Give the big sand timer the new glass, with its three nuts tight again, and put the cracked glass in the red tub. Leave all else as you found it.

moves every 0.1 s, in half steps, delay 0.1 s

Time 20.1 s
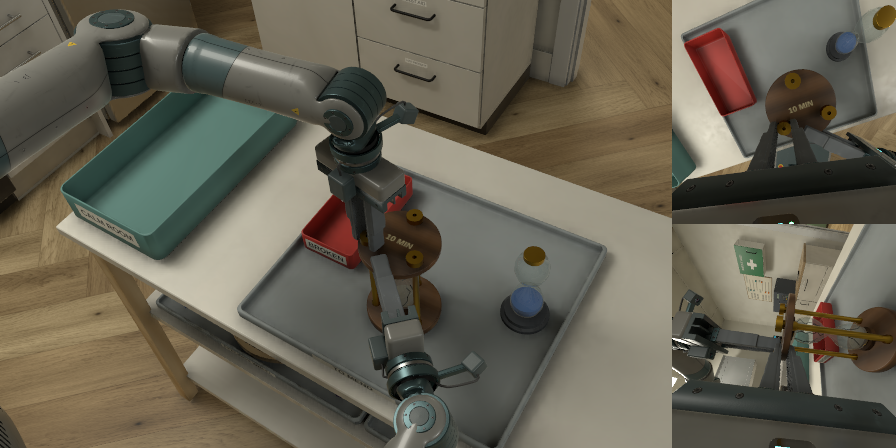C549 R498710410480500598500600500010e469714270 L494708419500600500572500431024e414634447

L499498497500360500500e501514496
L499498497500350500500
L499498497500346500500
L499498497500344500500
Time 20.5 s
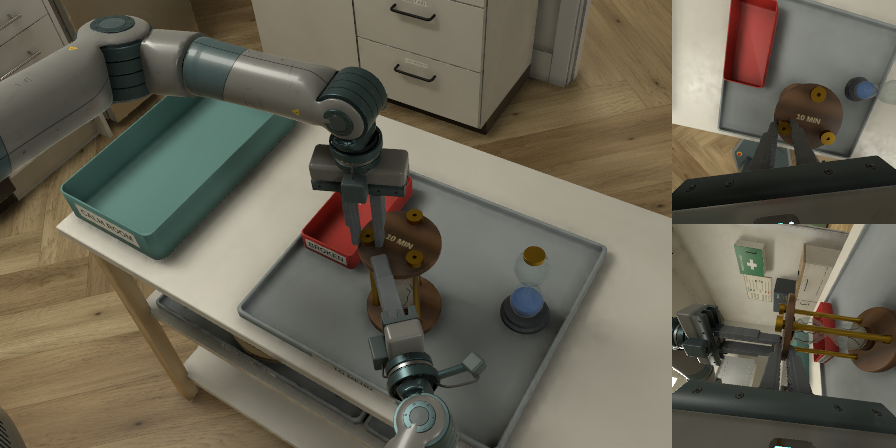C549 R498710410480500598500600500010e469714270 L494708419500600500600500491024e414636446

L499498497500344500500
L499498497500344500500
L499498497500344500500
L499498497500344500500
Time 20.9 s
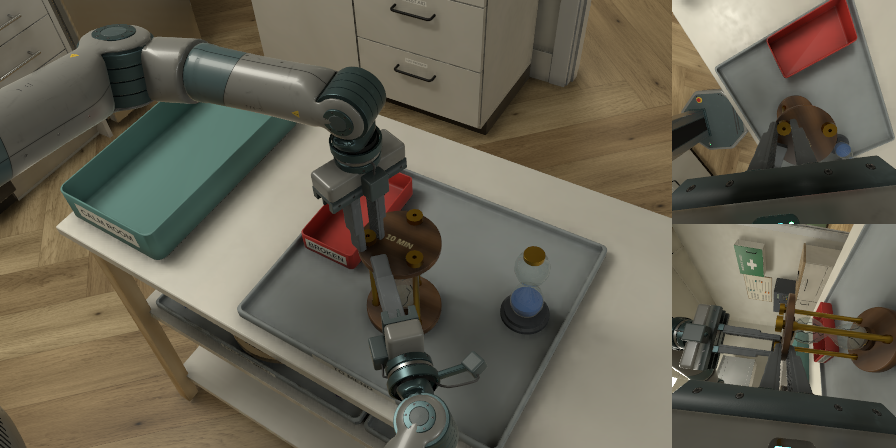C549 R498710410480500598500600500010e469714270 L494708419500600500572500569024e414639446

L499498497500344500500
L499498497500344500500
L499498497500344500500
L499498497500344500500e503518493
